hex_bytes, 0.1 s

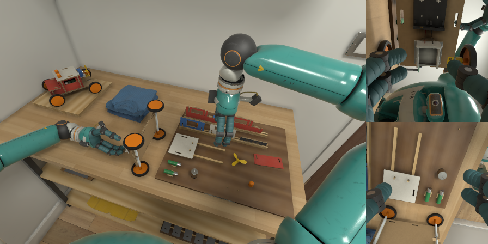R 118 409 384, -1 100 1, -3 1 -100, 80, tips 0 -49 145, 12 48 147, -12 48 147. L -214 542 428, 96 -3 -28, -2 -100 1, 45, tips 0 31 146, 12 -31 147, -12 -30 147. Base. Camera 621, 2 71 71, 100 -3 0

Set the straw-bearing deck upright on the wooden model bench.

8008008008008008005D580080080080080080080080080080280385B800800800A67800800800800800800800800800800800800
